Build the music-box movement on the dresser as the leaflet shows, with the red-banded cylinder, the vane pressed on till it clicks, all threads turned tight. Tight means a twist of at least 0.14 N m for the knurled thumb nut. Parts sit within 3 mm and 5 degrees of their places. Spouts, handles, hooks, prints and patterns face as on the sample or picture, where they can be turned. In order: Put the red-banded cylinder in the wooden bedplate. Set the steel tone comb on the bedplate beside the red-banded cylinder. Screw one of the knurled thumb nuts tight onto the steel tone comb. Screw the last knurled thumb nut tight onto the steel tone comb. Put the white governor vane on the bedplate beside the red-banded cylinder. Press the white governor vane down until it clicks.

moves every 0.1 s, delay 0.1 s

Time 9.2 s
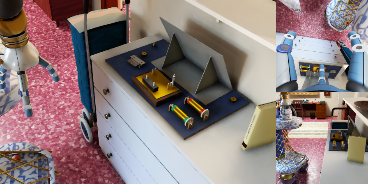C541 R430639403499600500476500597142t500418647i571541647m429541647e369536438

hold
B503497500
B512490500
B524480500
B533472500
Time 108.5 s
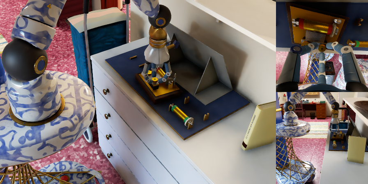C541 R520683474500600500531500405028t500478647i519511646m481511647e463562465

R500499500500447500500
R500499500500447500500
R500500500500447500500
R500500500500447500500
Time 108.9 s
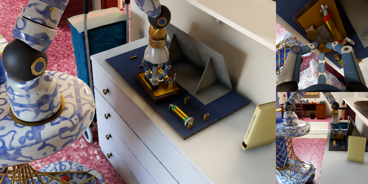C541 R520682474500600500585500448028t500478647i519511646m481511647e466560460

R500499500500447500500
R500499499500447500500e508497488
R500500499500447500500
R500500500500447500500
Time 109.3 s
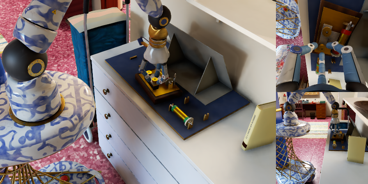C541 R520682474500600500593500536028t500478647i519511646m481511647e471558452

R500500500500448500500
R500500500500447500500
R500500500500447500500
R500499500500447500500
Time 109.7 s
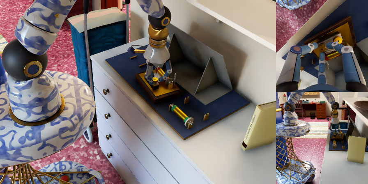C541 R520683474500600500539500592028t500478647i519511646m481511647e476558446

R500499500500447499500
R500500500500447499500
R500500500500448500500
R500500500500448500500
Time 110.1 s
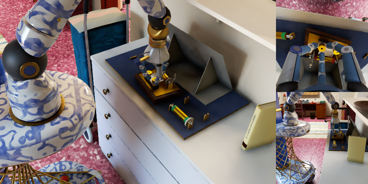C541 R520682474500600500470500595028t500478647i519511646m481511647e479557441

R500501499500447500500
R500502499500447500500e508503490
R500502500500447499500
R499503500500447499500t500503500i498499500m502499500
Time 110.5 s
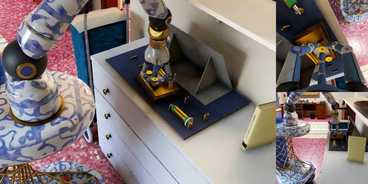C541 R520683474500600500406500535028t500478647i519511646m481511647e483559435

R500502500500447500500t500505500i496498500m504498500
R501500500500451500500t500505500m504498500
R500500500500470499500t500504500i496498500m504498500
R499500500500489500500t500503499i497498499m504498499
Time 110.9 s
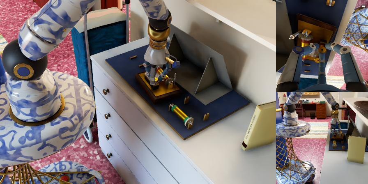C541 R520684474500600500404500473021t500483647i516510646m484509647e487561430

R500500500500498500500t500506497i493495496m509495495
R500500500t500508496i491495495m510495495
R500499500500504500500t500507497i492495496m509495495
R500499500500523500500t500507497i492495496m509495495
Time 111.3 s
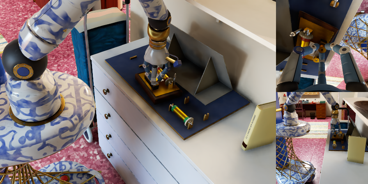C541 R520684474500600500404500470018t500484646i515509646m485508646e487561429

R500500500500543500500m510495495
R500500500500552500500t500508496i490495495m510494494
R500499500500553501500t500509496i488495494m511492494
R500499500500553501500t500510495i486494493m512491493
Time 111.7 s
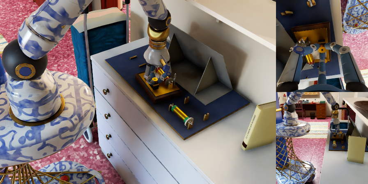C541 R520684474500600500409500540017t500484646i515508646m486509646e484560435

R500499500500553500500
R500500500500553500500
R500500500500553500500t500510495
R500499500500553500500
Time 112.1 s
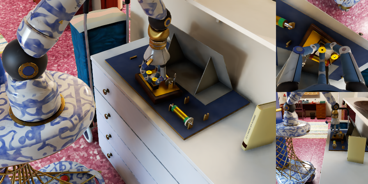C541 R520684474500600500457500590017t500484646i515508646m486508646e481559439

R500499500500553500500
R500500500501553500500
R500500500501553500500
R500500500500553501500e489501517
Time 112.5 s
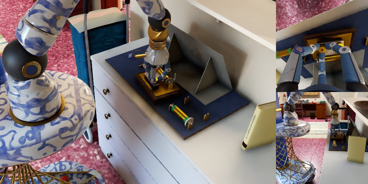C541 R520684474500600500544500590017t500484646i515508646m486508646e476558446

R500500501500553501500
R500500501500553500500
R500500500500553500500
R500500500500553500500
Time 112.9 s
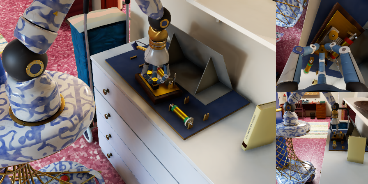C541 R520684474500600500596500530017t500484646i514508646m486508646e471559454

R500500500500553500500
R500500500500553500500
R500500500500553500500
R500500500500553500500
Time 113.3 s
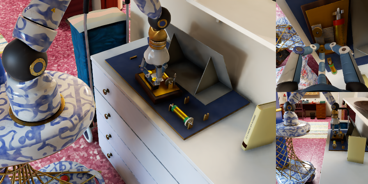C541 R520684474500600500587500451017t500484646i514508646m486508646e467561460

R500500500501553500500
R500501500501553500500
R500501500500553500500
R500501500500553501500i487495493m511491493e488510518
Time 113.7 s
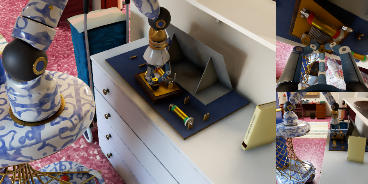C541 R520684474500600500535500406017t500484646i514508646m486508646e464562464

R500501500500553501500
R500501500500553500500
R500501499499553500500
R500501499499553501500
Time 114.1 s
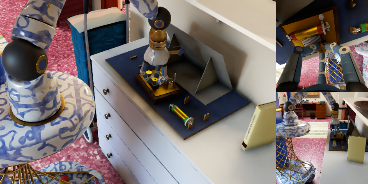C541 R520684474500600500448500415017t500484646i514508645m486509646e459568473

R500501500500553500500t500508496i490496495m509492495
R500501500500553500500t500503499i497499499m502495499
R500501500500549500500t500500499i501501500m498497500
R500501501500531500500t500500499i502501500m495494500
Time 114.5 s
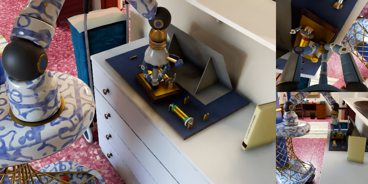C541 R520684473500600500405500468019t500482646i514508645m490516645e456571477

Rt500499499i502502500m493494500
R500501500500502500500t500498500i502502500m495499500
Rm496499500
Ri502502501m496499501
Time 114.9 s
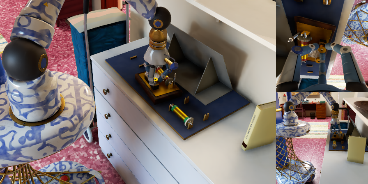C541 R520684474500600500401500486023t500481646i516509645m484511645e455573479

R500500500500496500500i502502501
R500499500500477500500e501496497
R500497499499457499500i502502501m498500501
R500496499500449499500i501501500
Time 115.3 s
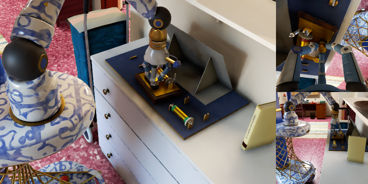C541 R520684474500600500407500463025t500480646i518511646m481510646e455572478

R500496500500447500500t500498500m500501500
R500498500500447500500i501500500
R500499500500447500500t500498501i501500501
R500500500500447500500
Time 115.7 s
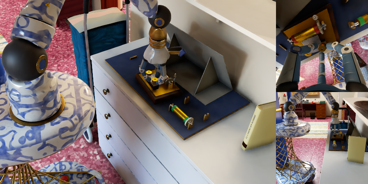C541 R520683474500600500471500404028t500478646i519511646m481510646e460565470

R500499500500447499500
R500499500500447499500
R500500500500447500500m499501501
R501500500500447500500e509495487
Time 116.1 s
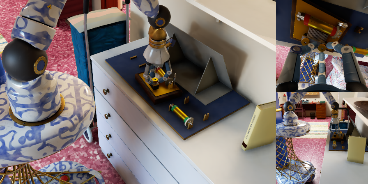C541 R520683474500600500549500413028t500478647i519511647m481511646e464561463

R500499500500447500500
R500499500500447500500
R500500499500447500500
R500500500500447500500
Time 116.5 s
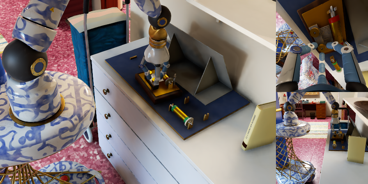C541 R520683474500600500594500466029t500478647i519511647m480511647e467560459

R500499500500447500500
R500500500500447500500
R500500500500447500500
R500499500500447500500
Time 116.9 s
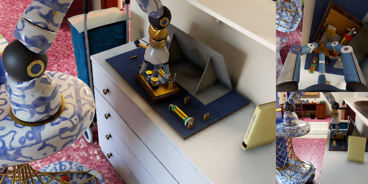C541 R520683474500600500584500554029t500478647i519511647m480511647e472558451

R500499500500447499500
R500500500500447499500
R500500499500448500500
R500500500500448500500e508500490
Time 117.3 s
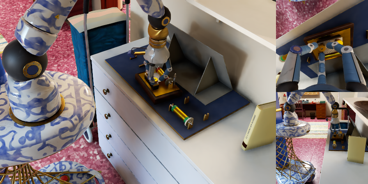C541 R520683474500600500520500598029t500478647i519511647m480511647e476558444

R500500500499447500500
R500500500499447500500
R500500499500447500500
R500500500500447500500
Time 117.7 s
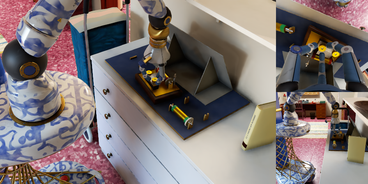C541 R520683474500600500443500582029t500478647i519511647m480511647e480558439

R500501500500447499500
R500503500500447499500
R499503500500447500500t500503500i498499500m503498500
R500502500500447500500t500505500i496497500m505497500
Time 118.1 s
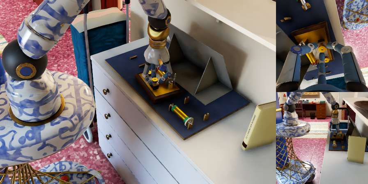C541 R520684474500600500401500515028t500478647i519511647m481511647e485560433

R500500500500451500500t500505500i496497500m505497500
R500500500500470500500t500502500i498499500m502499500
R500500500500490500500t500504498i495497498m506497497
Rt500508496i490494494m511494494
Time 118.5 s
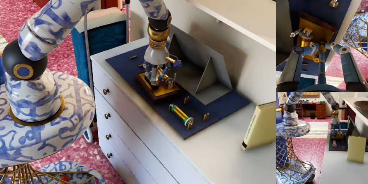C541 R520684474500600500405500469020t500483647i516509647m484509647e488561429

Rt500511494i486491491m515492491
R500500499500504500500t500512494i485491491m516491491
R500500499500522500500t500512494m517491490
R500500499500541500500i485491492
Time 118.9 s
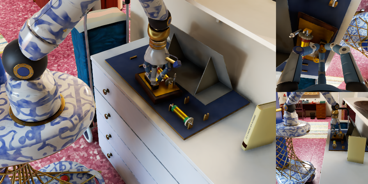C541 R520684474500600500402500482017t500484646i514508645m485508646e487561430

R500500499500550500500i485492492
R499500499500552500500
R500500499500552500500e489496517
R500500500500552500500
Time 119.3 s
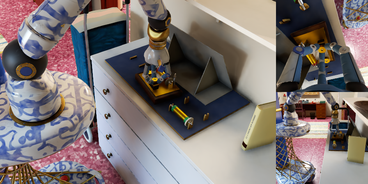C541 R520684474500600500412500548016t500484645i514508645m486508646e484560435

R500500500500552501500
R500500499500551501500
R499500499500551500500
R499500500500552500500i483493491m515489491
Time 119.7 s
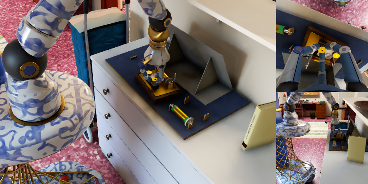C541 R520684473500600500481500598016t500485645i515508646m486509646e479558443

R500500500500552500500
R500500500500551500500
R500500500500551500500
R500501500501552500500e489502515
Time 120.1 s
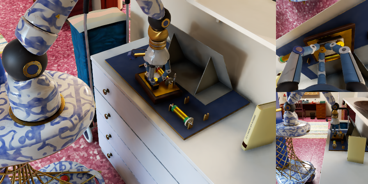C541 R520684473500600500556500583016t500484645i514508646m486508646e475558448

R500501500501552500500
R500500500500552501500
R500501500500552501500
R500501500500551500500
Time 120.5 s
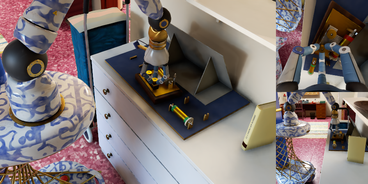C541 R520684474500600500596500528016t500484645i514508646m486508646e472559453

R500501499500551500500
R500501499500552500500
R500501500500552500500
R500501500500551501500
